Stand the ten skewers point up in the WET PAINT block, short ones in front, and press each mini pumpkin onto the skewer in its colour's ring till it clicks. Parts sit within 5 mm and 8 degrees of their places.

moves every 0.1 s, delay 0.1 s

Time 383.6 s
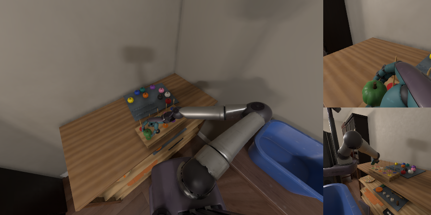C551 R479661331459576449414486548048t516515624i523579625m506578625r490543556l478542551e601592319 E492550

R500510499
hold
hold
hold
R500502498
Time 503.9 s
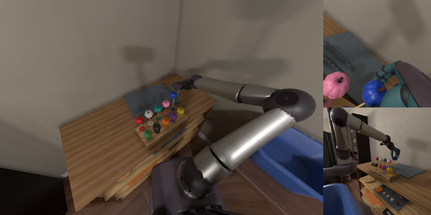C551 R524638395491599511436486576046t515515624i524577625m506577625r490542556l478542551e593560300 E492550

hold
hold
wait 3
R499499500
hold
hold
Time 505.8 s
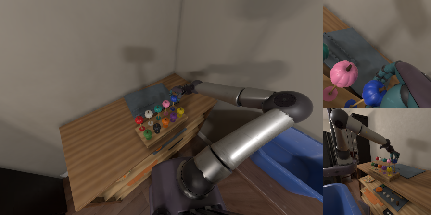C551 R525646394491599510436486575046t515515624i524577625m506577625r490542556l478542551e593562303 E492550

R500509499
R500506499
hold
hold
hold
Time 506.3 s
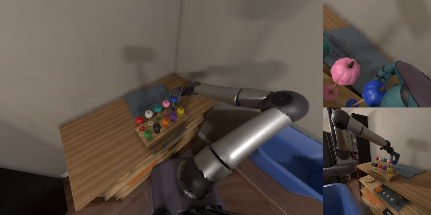C551 R525648395491599511436486575046t515516624i524577625m506577625r490542556l478542551e593563304 E492550

hold
R500502499500500500500
R500503498
hold
R500503498
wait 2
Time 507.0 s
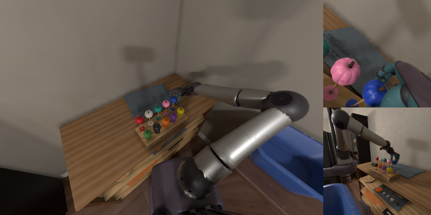C551 R525648395491599511436486575046t515516624i524577625m506577625r490542556l478542551e593563304 E492550

Rt500509499i499495500m500495499
Rt500499500i500499500m500499500
Rt500498500i500502500m500502500
Rt500496500i500505500m500505500
Rt500490500i500512500m500512500r500499502l500499501
Rt500489500i500511500m500512500r500497503l500499504
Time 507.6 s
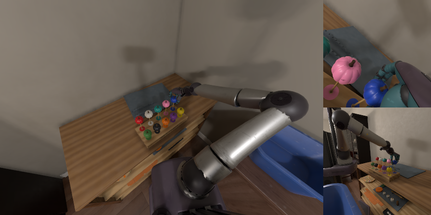C551 R525649395491599511436486575057t515511624i524583626m506583625r490542556l478541551e593563304 E492550

Rt500492500m500508500r500498506l500499503
Rr500499504l501499505
Rr500500503
Rr500500502l500500503
Rr500500502l500500502
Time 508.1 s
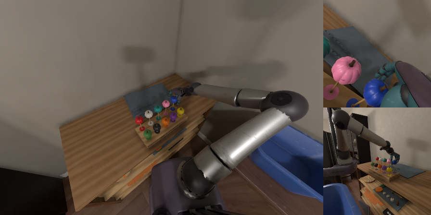C551 R525649395491599511436486575072t515503624i524590625m507590625r490540563l478540558e593563304 E492550

Rr500500502
Rr500500502
Rr500500502l501500501
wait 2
R499490499l500499500
R497479498t500495500i500506500m500506500
R491464497501502498500t500493500i500508500m500507500
R482455496501503496500
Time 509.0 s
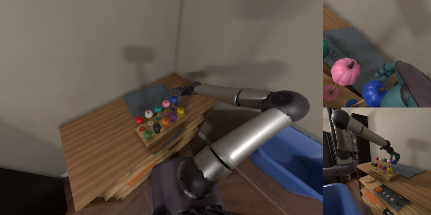C551 R524646394491599511436486575078t515500624i524593626m507593625r490540566l479539559e592561302 E492550

R468451495501504494500
R456453495501505493500
R445460495501505492500e434456495
R439469495501506492500e430462498
R434479495501506492500
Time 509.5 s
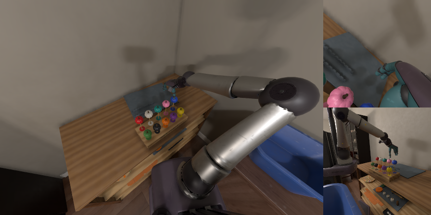C551 R510628393500599512439491579086t515496624i524597625m507597625r490540566l479539559e570543299 E492550

R432488495501506493500
R431497495501505493500
R431506495502505493500
R433516495502505494500e444502521
R436525495502504494500
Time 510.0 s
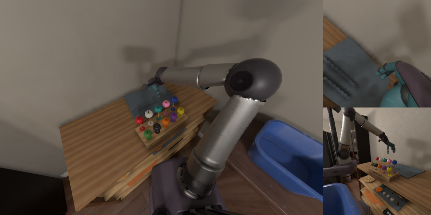C551 R484626392511599512445496583086t515496624i524597625m507597625r490540566l479539559e545538303 E492550

R440533496501504495500
R444540496501504495500
R449546496501504495500
R453550496502503496500
R459555497501502496500e453529530
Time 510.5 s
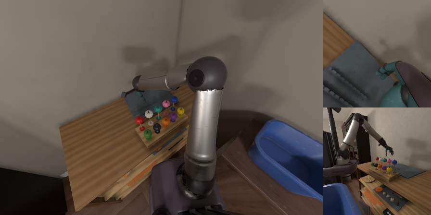C551 R461641390519597512450499586086t515496624i524597625m507597625r490540566l479539559e525545315 E492550

R463557497e456532528
R470559498501501499500e460534527
R476558498
R484550499
R490539499
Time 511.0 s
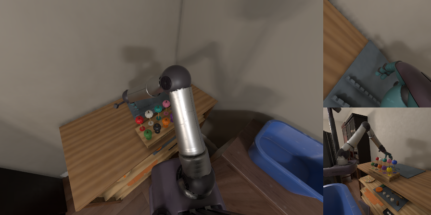C551 R448664390522597512451500587086t515496624i524598625m507597625r490540566l479539559e510557325 E492550

R496524500
R499512499500500500500
hold
hold
hold
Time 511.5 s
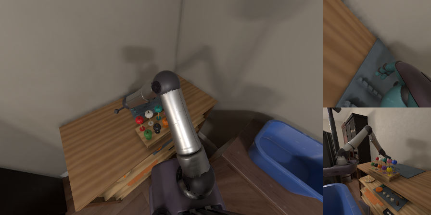C551 R446672390523597513451500587086t515496624i524598625m507597625r490540566l479539559e506561327 E492550

hold
hold
hold
hold
R502498499
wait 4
R501508500
R501517500
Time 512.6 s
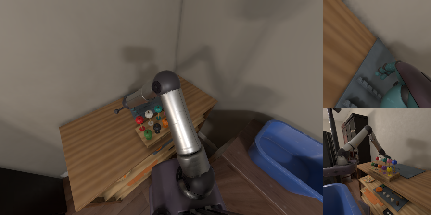C551 R447672390522597513451500587086t515496624i524598625m507597625r490540566l479539559e506560327 E492550

R501525500
R501527500
R501524500
R501519499
R500511499
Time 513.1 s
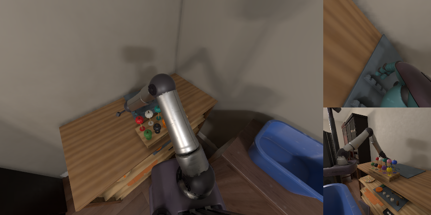C551 R447682390523597512451500587086t515496624i524598625m507597625r490540566l479539559e502566329 E492550

R501505499
hold
Rt500506500i500495500m500495500
hold
Rt500505500i500495500m500495500
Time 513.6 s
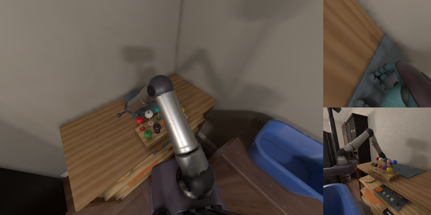C551 R446683390522597513451500587078t515500624i524594625m506594625r490540566l479539559e501567329 E492550

Rt500505500i500495500m500495500
Rt500505500i500495500m500495500
Rt500505500i500494500m500495500
Rt500500501i500494500m500495500
Ri500494500m500495500
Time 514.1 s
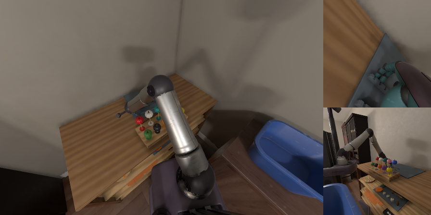C551 R446683390522597513451500587068t515504624i524589625m506586625r490540566l479539559e501566329 E492550

Ri500494500m500495500
Rt500498499i500494500m499500500
Rt500496499i500494500m500501500
hold
Rt500505500i500497500m500497499
Rt501518501i499492500m500492499r500501498l500501498
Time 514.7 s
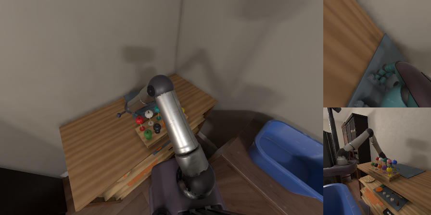C551 R446683390522597513451500587070t515500624i524584625m506585625r490540566l479539559e501566329 E492550

Rt501529499i499487499m500487498r500500497l501500497
Rt502529498i499484499m500486498l501501497
Rt502529497i499483498m500484497r500500497l501501497
Rr500500497
Rl500500498
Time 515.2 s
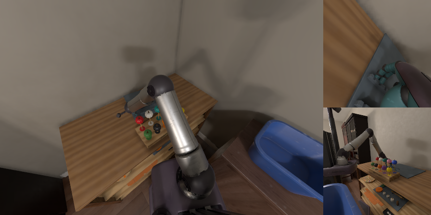C551 R446683390522597513451500587062t515505625i524583625m507583625r490540562l479540555e501566329 E492550

Rm499485497r500500497l500500498
hold
Rr500501497l500501498
hold
R504500501
R509500504500499500500r500501499l500501499
R515500507
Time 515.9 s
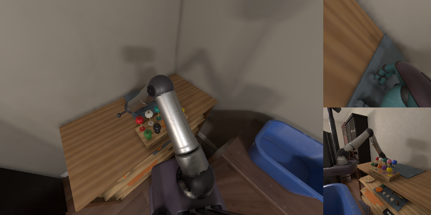C551 R447683390522597513451500587062t516505625i524583625m506583625r490541557l478541552e502566329 E492550

R520500510500498500500
R525500513t499529496r499501499e514499506
R527501515501498500500e515499507
R530500515501497499500
R534500516501496499500
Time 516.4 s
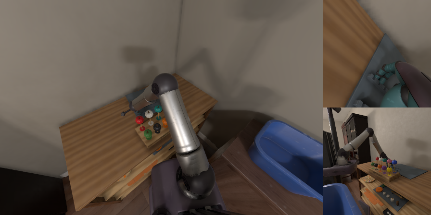C551 R454683394521597513448500585062t517505625i524582625m506582625r490542556l478542551e507565331 E492550

R540500517500495499500
R543500516500494500500
R543500512500494500500
R539500508500494500500
R530500504t498530497r500501499
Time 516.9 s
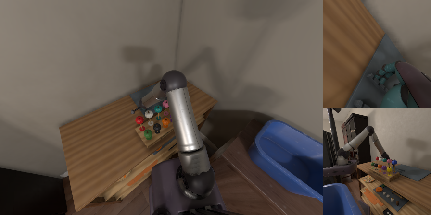C551 R468683400520597515441500581062t516505624i524582625m506582625r490542556l478542551e515563333 E492550

R520500501
hold
hold
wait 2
Rt499515500i499492500m500492499
R505500501t501500500i500499500m500499500
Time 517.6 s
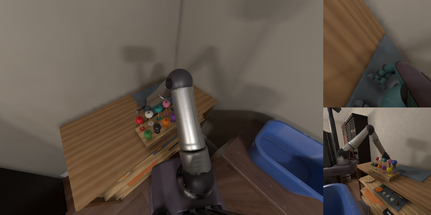C551 R472683400520597515440500580063t516505625i524583625m506583625r490543556l478542551e519562333 E492550

Rt500498500i500502500m500502500
Rt500496500i500504500m500504500
Rt499490500i499513500m500512500r500499502l500499501
Ri499514500m500515500r500497503l500500503
Rt499496500i499516499m500510500r500498506l500499503
Ri500510499m500503500r500499504l501498506
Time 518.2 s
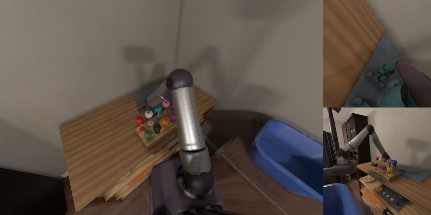C551 R473684400520597515440500580087t516494625i524597626m506597626r490541558l478541553e519563333 E492550

Ri500502500m500499500
R501498499i500496501r500500502l500500503
R501497499i500494501r500500502l500500502
Rr500500502
R500496499r500500502
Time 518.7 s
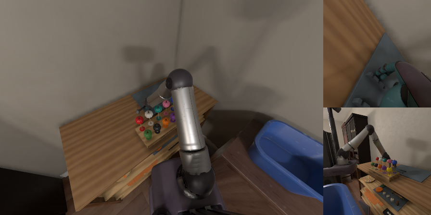C551 R473683400520597515440500580087t515496625i523598626m506598626r490540563l478540558e519562333 E492550

Rr500500502
R501495499r500500502
R501495499
R501493499
R501492499500499500500
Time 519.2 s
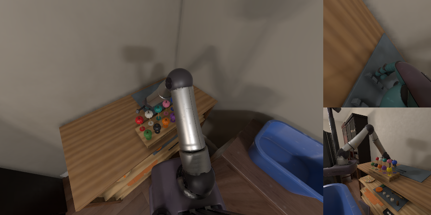C551 R473682400520597515440500580087t515496625i523597626m506598626r490540566l478539559e518561332 E492550

R501492500
hold
hold
hold
R501499499
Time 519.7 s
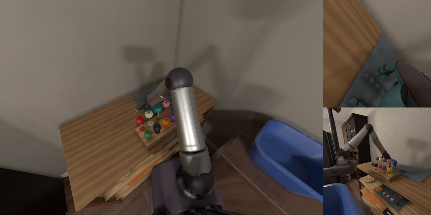C551 R473680400520597516439500579087t515496625i523597626m506598626r490540566l478539559e518560331 E492550

hold
R501497499
R501488498
R502476497t500493499i500506499m500507500
R503459493t500492498m500509500
R506445489i500506499
R508437484i500504499
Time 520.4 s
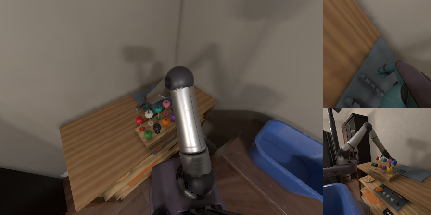C551 R473672399520597516439500580096t515490623i524603625m507605626r490540566l478539559e519553324 E492550

R510433481
R511432478
R511432477
R511432476
R511433476e532478457
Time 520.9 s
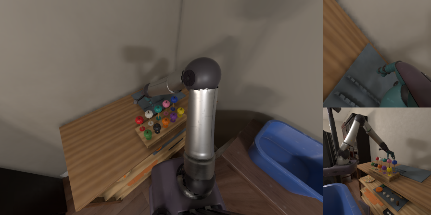C551 R476646392520597516439499580096t515488623i524605625m507607626r490540566l478539559e533540309 E492550

R511433476e528480455
R511437477e522483456
R509446480e514486461
R507458485e508490470
R505474491e504495481
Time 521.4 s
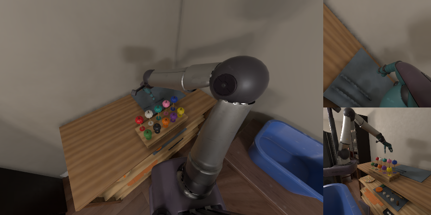C551 R480621384520597516439499579096t515488623i524605625m507607626r490540566l478539559e541533292 E492550

R503486495e502498491
hold
hold
hold
hold
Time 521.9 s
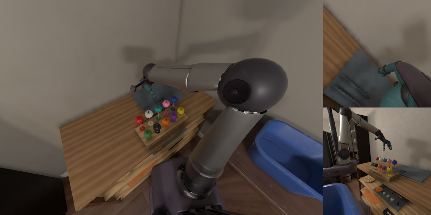C551 R481616382520597516439500579096t515488623i524605625m507607626r490540566l478539559e542532290 E492550

hold
hold
hold
hold
hold
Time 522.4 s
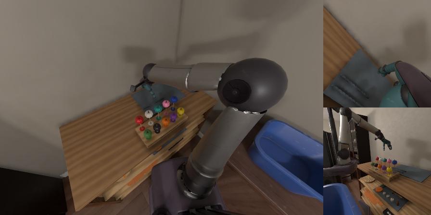C551 R481616382520597516439500579096t515488623i524605625m507607626r490540566l478539559e542532290 E492550

hold
